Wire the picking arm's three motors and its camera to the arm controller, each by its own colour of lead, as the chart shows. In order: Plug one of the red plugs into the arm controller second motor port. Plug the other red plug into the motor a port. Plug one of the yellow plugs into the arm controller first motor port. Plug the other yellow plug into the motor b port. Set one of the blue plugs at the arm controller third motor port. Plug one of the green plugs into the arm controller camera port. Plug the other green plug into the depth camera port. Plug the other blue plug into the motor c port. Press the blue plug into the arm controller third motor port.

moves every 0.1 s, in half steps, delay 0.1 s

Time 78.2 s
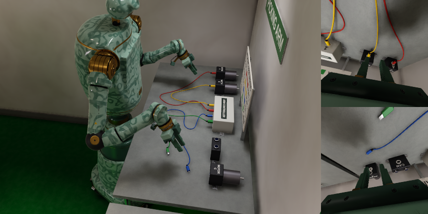C538 R524750498553583482532500595029e429724485 L555750661556583497505500600030e464738685

L500500500
hold
hold
hold
B500494500
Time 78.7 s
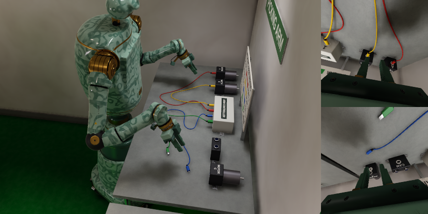C538 R524750498553583482532500595029e429724485 L555750661556583497505500600030e464738685

B500483500
B501471500
B501462500
B500455500
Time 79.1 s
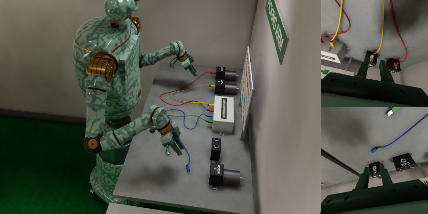C538 R523750490553583482532501595029e428724479 L553750653556583497505500600030e463738679

B500453500
B500453499
B501457499
B501465500
